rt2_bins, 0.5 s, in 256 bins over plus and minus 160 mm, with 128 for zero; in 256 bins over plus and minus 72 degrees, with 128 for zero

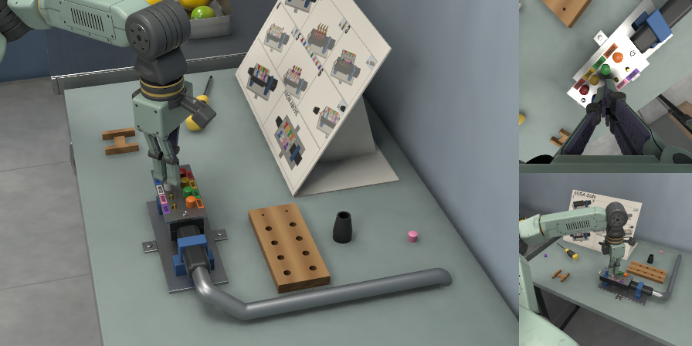R 644 -19 104, 0 0 -100, -69 -72 0, 0. Camera 521 -1103 905, 19 78 -60, 97 -24 0

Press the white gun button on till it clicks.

0 128 128 113 128 128 128 255
